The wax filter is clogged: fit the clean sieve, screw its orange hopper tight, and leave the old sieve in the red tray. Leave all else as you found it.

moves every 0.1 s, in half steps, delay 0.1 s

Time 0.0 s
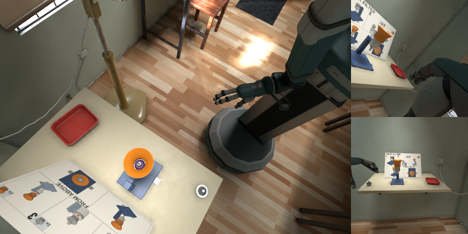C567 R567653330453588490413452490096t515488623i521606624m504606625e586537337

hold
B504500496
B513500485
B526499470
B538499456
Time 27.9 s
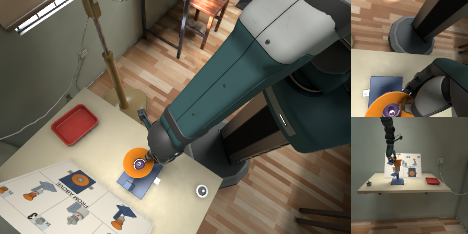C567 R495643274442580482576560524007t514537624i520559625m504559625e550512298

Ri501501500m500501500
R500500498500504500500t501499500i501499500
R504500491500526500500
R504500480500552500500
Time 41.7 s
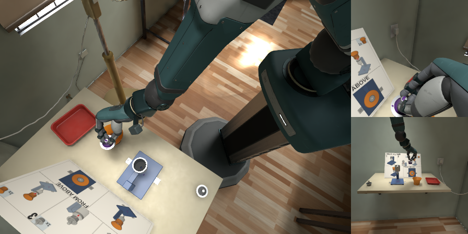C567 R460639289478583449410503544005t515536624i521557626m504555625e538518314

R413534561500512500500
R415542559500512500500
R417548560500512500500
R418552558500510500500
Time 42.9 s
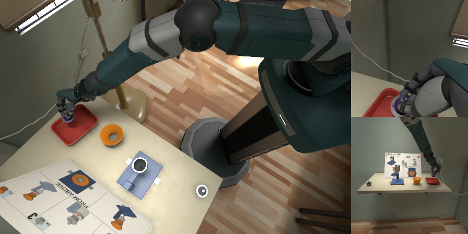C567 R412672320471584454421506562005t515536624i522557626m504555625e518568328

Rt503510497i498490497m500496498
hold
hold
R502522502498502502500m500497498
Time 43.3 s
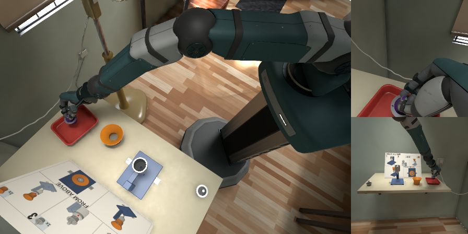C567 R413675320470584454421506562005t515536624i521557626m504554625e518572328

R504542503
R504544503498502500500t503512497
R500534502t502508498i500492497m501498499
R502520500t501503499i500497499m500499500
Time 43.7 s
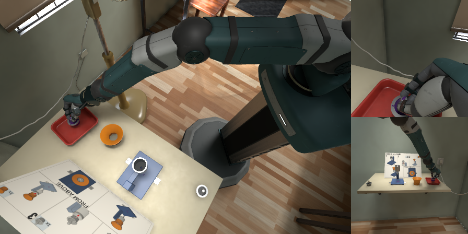C567 R413682320469583454422506563005t515535624i521557626m504554625e518578328

Rt500499500i500501500m500501500
Rt500497500i499503500m500503500
Rt500495500i499505500m500506500
Rt500491500i500511499m500510500
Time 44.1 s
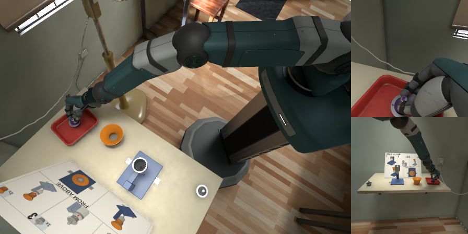C567 R413685320469583454422506563009t515533625i521559627m504555625e518581328

Rt500495499i500507499m500509500
Ri501503499
Rt500501500
hold
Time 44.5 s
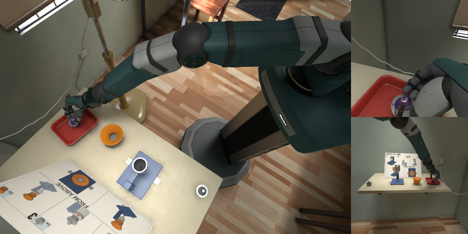C567 R413684320469583454422506563024t515527624i521567625m504566625e518581328

hold
hold
R500476500
R504452499
R530440491
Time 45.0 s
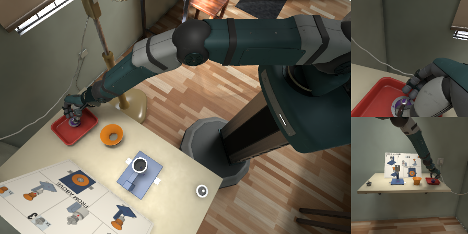C567 R413681320469583454422506563023t515528625i521566625m504566625e518579328

R561444481500496500500
R587456472502494500500
R602472466500494500500
R607482463500492500500
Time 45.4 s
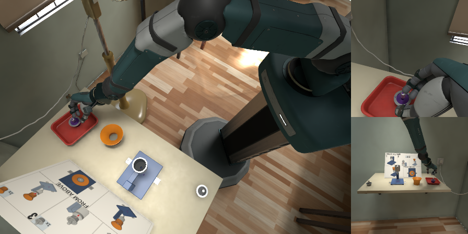C567 R427670316470583453421505561023t515528625i521566625m504566625e519558327

R607484461500492498500
R607484461500492498500
R609482462500490500500
R609482460502490500500
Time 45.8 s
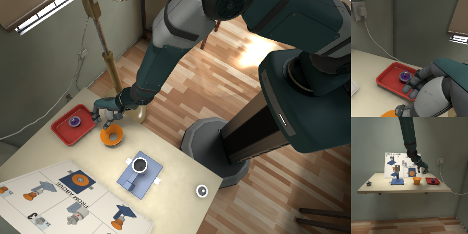C567 R450666309472583452418504556023t515528625i521566625m504566625e523543323

R607482461500490500500
R607486459500488498500
R608488457500486498500
R607492453500486500500
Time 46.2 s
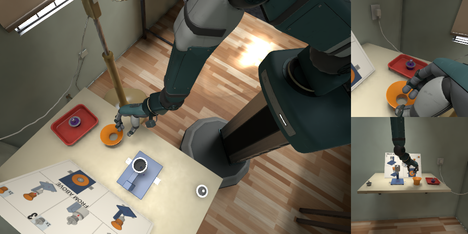C567 R473663301475584451413503550023t515528625i521566625m504566625e527534318

R605496451500484500500t500499500
R603502448502482500500
R602506446502480500500i500501500
R601512442500478500500
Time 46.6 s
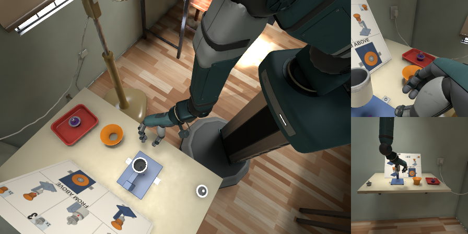C567 R496662292481584449408502539024t515527625i521566625m504566625e530531311

R599518439500476500500t500499500m500501500
R595522437500474502500
R594526434500472502500t500499500i500501500m500502500
R594526434500470500500t500499500
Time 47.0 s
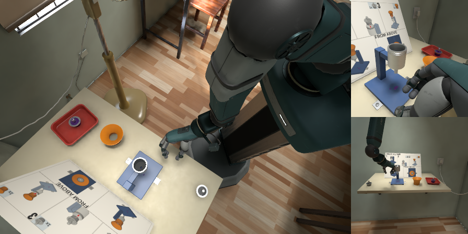C567 R517666279489584447402501521026t515526625i521567625m504567625e531536298

R592526434500468500500t500499500i500501500
R592526436500466502500
R587524439500468502500t500499500i500501500
R568520452500474500500
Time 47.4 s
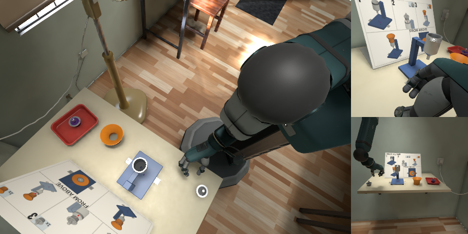C567 R536671266501584447400500497028t515526625i521568625m504568625e537546280

R547514466500482500500
R526506481500490500500
hold
hold
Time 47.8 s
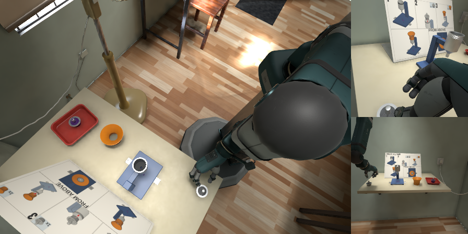C567 R545674260507585447401500486029t515525625i521569625m504568625e543550271

hold
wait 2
R501514492500498500500t500501500i500499500m500499500
R503530484500496500500i499500500m500501500
R504538478500494500500t501505499i500497500m500499500
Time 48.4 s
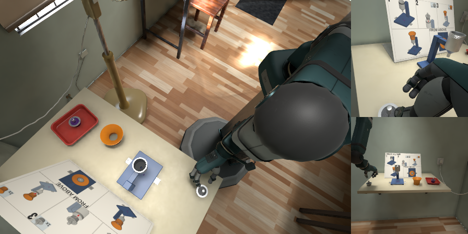C567 R545675259508585447401500485028t515525625i521569625m504568625e543551270

R504538476500494500500t500503500i500497500m500497500
R506536479500494500500t500505499m500499500
R505530485t500500501m500498500
R502518490500498500500t500503499i500497499
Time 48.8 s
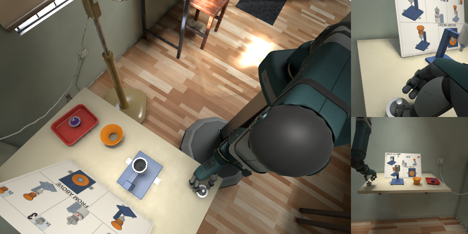C567 R546683255510584447402500481022t515529624i521566625m504566625e545559266

Rt500498500i500499500
Rt500499500
Rt500503500i500497500m500495500
Rt500504500i500496500
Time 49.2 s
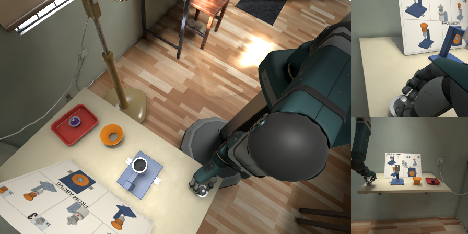C567 R546685253511584447402500480021t515529624i521565625m504565625e545561265

Rt500504500i500496500m500495500
Rt500503500i500496500m500495500
Rt500503500i500496500m500495500
Rt500504500i500495500m500495500
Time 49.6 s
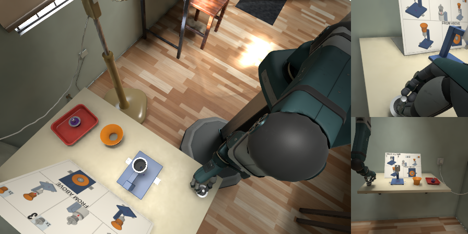C567 R546685253511584447402500480010t515534624i521560625m504559625e545561265

Rt500499500i500501500m500495500
Ri500501500m500495500
Rt500503499i500497499m500500499
Rt501509498i499493498m500500499
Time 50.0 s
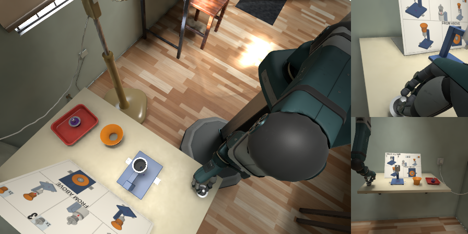C567 R546685253511584447402500480008t515533624i521560626m504553626e545561265

R500498500t501510498i499492498m500500499
R500482500t501507499i499494499
R500466500i500494498
R500460500t501506498
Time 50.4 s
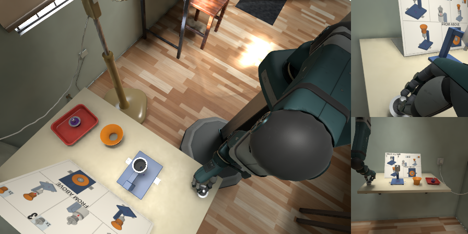C567 R546683253511584447402500480006t515535625i521558626m504553624e545559265

R500464500
R500478500
hold
hold
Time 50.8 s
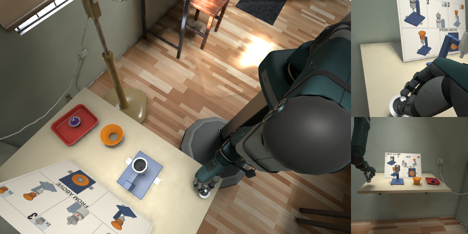C567 R546677253511584447402500480005t515535624i521558625m504553624e546552267

hold
R500480500
R494460501
R473444503500508498500
R448436506500514498500
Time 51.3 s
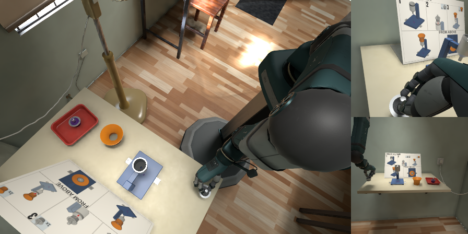C567 R546673253510585448402500480005t515535624i521558625m504553624e547547268

R429432507502516498500
R423434510502516498500
R423434510502516498500
R423434510502516498500
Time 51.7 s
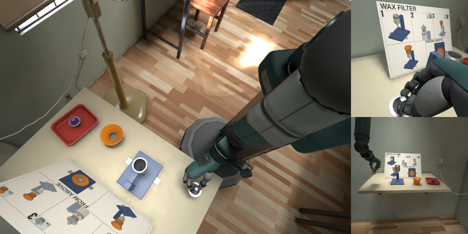C567 R532659255506585447400501491005t515535624i521558625m504553624e547528280

R421434509500516498500
R420434513500516498500
R417440519502516498500
R416450527502516498500
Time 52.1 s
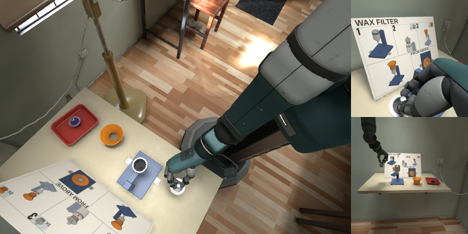C567 R515645257501585447400503503005t515535624i521558625m504553624e552513292

R413466540502518498500t501507498
R415480551500520500500t501509498i499493498
R420492558500520500500t501507498i499494498
R430502556500518500500t502508498i499493498
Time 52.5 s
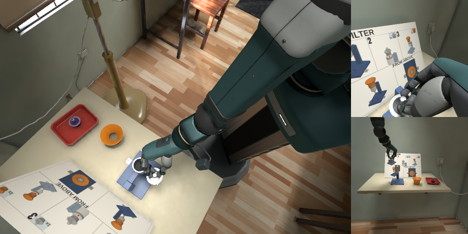C567 R497637264495585448401505516005t515535624i521558625m504553624e552508302

R454516538t502510497i499492497m500499499
R478528520502504502500t502511496i500491497m501498499
R494522509t502510497m500499500
hold
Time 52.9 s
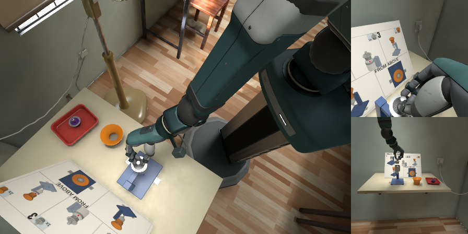C567 R487640272491586449403504525004t515536624i521558626m504553624e547512305

Rt502509497
hold
R500502500
R502510500500500498500
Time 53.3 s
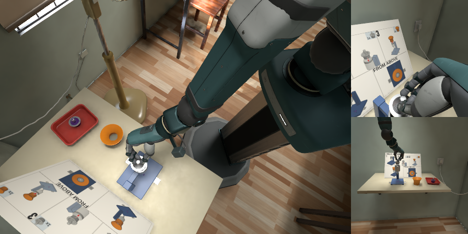C567 R487641273490586449403504525004t515536624i522558626m504552624e546513305

R504518501503500496500
R502524500
R500526500
R500524500
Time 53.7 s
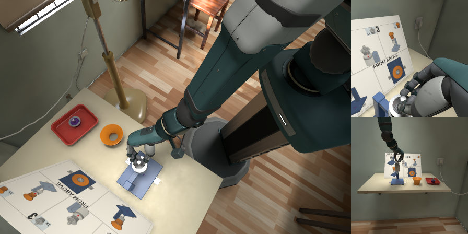C567 R487644273492586450403505524004t515536624i522558626m504552624e544515304

R500522500
R500512500
hold
hold
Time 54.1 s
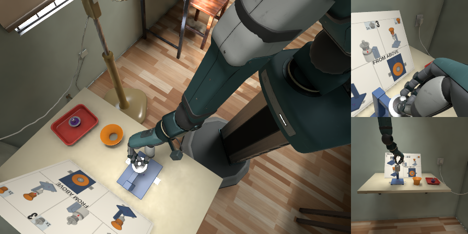C567 R487648272492586450403505524004t515536624i522558626m504552624e541518303

R500502500500500500500t501505499i499496499
Rt500499500i500499500
Rt500498500i500502500m500502500
Rt500496500i500504500m500505500
R500500500t500492500i500508500m500512501
Ri500507500m500511501
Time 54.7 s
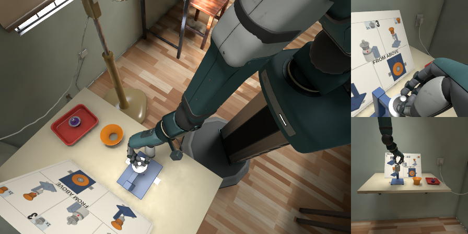C567 R487649272492586450403505524011t515533624i522561626m504555624e541518303

Rt500496500i499504500
Rm500503500
Rt500501500
Ri500499499
R500488500
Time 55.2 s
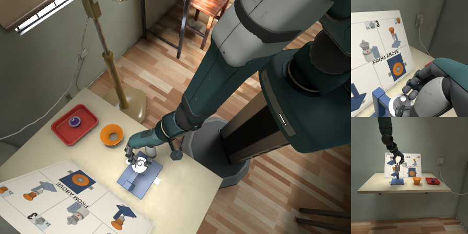C567 R487649272492586450403505524024t515527624i521567626m504565625e541518303

R500466500
R495456507516486501500
R484460517541462500500
R477474524557444499500
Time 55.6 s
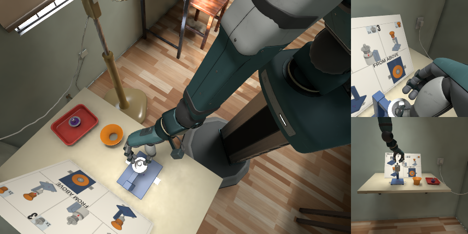C567 R487643273494588454402504521022t515528624i521565625m504565625e545513305

R476488528562434495500
R476496530560428495500
R476498530556424492500
R478500530552420492500
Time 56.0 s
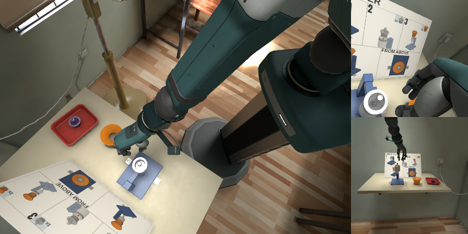C567 R483640281508600496403507476022t515528624i521565625m504565625e548510308

R480502531549418489500
R480502531545416488500
R481502533541414487500
R483502535537414487500
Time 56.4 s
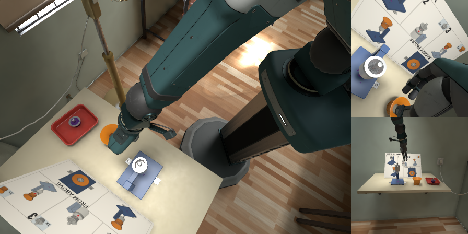C567 R478640289505593537434531431022t515528624i521565625m504565625e544513308

R483504537534412484500
R483510535530410483500
R485520534524410482500
R490534531519408485500t500499500i500501500m500501500
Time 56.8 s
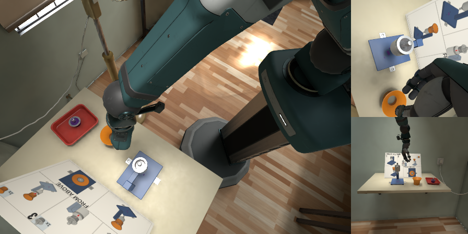C567 R474641297483581556492555417022t515528624i521565625m504565625e540518309

R495552528514406488500
R497570524512406492500m500502500
R499584518509406494500
R499592516507406493500t500499500i500501500
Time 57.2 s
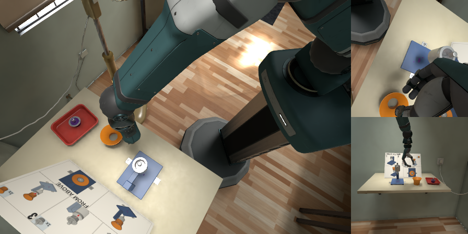C567 R471651302454578543549563440024t515527624i521566625m504566625e534525309

R497594516505406493500
R497580516503418494500
R498560512501438496500
R499536506500462498500
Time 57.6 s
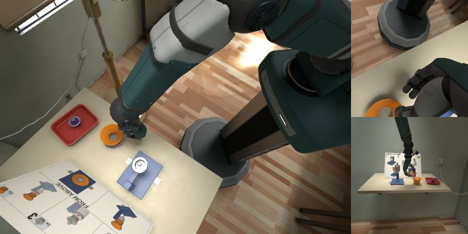C567 R470671304440579510578561486026t515526624i521567625m504567625e527538310

R500514502500484500500
R500502500
hold
hold
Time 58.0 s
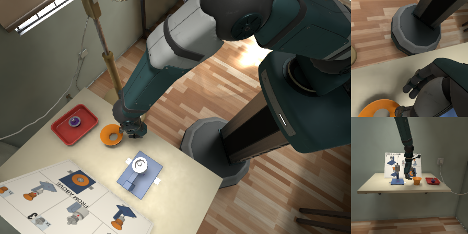C567 R470676305440580500580560500026t515526624i521567625m504567625e525542311

hold
R492512500t500501500i500501500
R482524501t501505499i500499500m500499500
R476534499t500503500i500497500m500496500
R476536499t500504500
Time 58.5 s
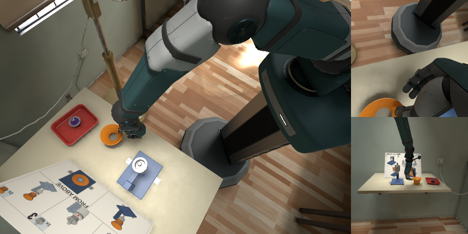C567 R468678305440580500580560500025t515528624i521568625m504567625e524545311

R478532500i500497500m500496500
R482526501t501500500i500501500m501500500
R489516502t501504499i500498500m500499500
R496504501t500501500i500501500
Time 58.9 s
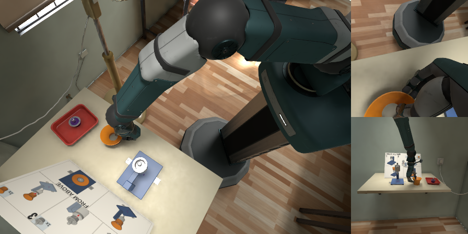C567 R463685305440580500580560500018t515531624i521564625m504563625e521553311

Rt500505499i500497500m500498500
Rt499502500i500497500m500496500
Rt500502500m500496500
Rt500501501i500496500m500495500
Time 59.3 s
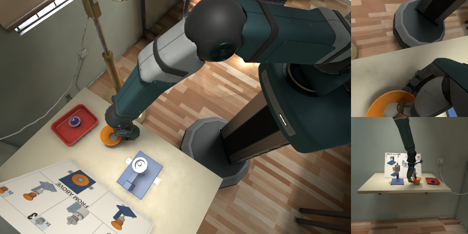C567 R463685305440580500580560500012t515535623i521563625m504561625e521554311

Rt500502500i500496500m500495500
Rt500503500i500496500m500495500
Rt500504500i500496500m500495500
Ri500496500m500497500
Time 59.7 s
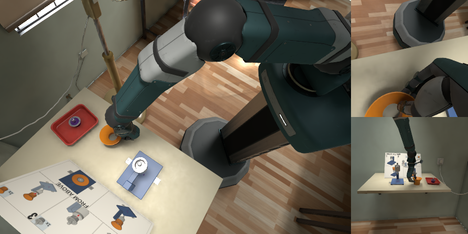C567 R463685305440580500580560500006t515536624i521558625m504556625e521554311

Rt500498500i500496500m500500499
Rt500502499i500499500m500498499
Rt500507498i500498499m500497499
Rt501513497i499496498m501495499
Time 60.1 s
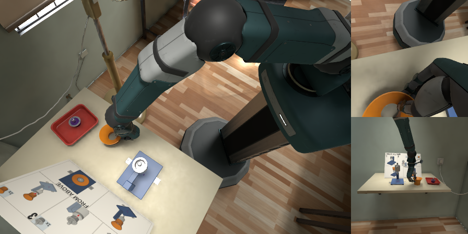C567 R463685305440580500580560500004t515536624i521555626m504554625e521554311

Rt501513496i499494497m501495498
R500498500i499493497
R500482500i500492497m500494497
R500466500
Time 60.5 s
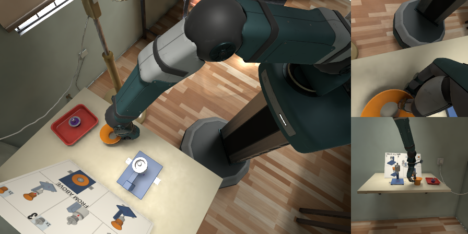C567 R463685305440580500580560500001t516539624i521556625m505553626e521554311

R500458500
R500462500
R500478500
hold
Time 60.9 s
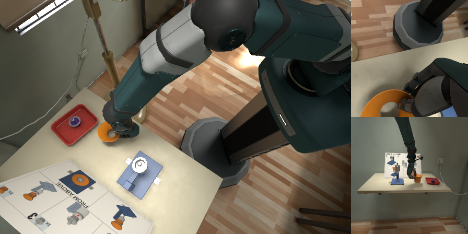C567 R463678305440580500580560500000t516539624i522555625m504553625e523547311

hold
R500476500
R502450498
R510424490500498500500
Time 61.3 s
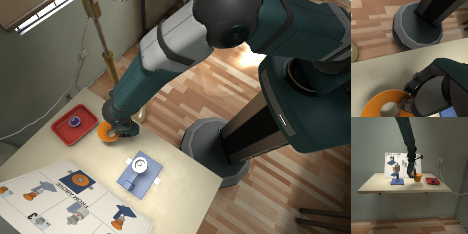C567 R463675305440580500580560500000t516539624i522555625m504553625e524545311

R520408481500494498500
R528400473500492498500
R533400466500492498500
R538402462500490498500
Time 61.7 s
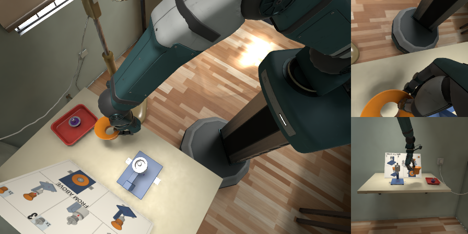C567 R466657301440580498580560503000t516539624i522555625m504553625e531530310

R542406459500488498500
R552420449500486498500
R565440439500484498500
R572466430500480498500
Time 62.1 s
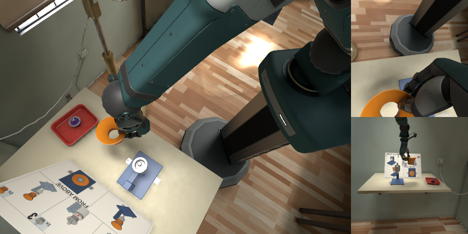C567 R476637292441580493580559510000t516539624i522555625m504553625e543514308

R575486427500478498500
R567508435500480500500
R552524451500482500500
R530536473
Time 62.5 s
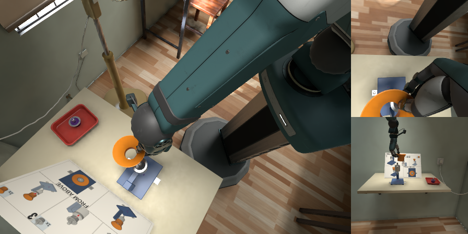C567 R491633277443581485578559522000t516539624i522555625m504553625e553508302

R510540492
R500526500
hold
hold
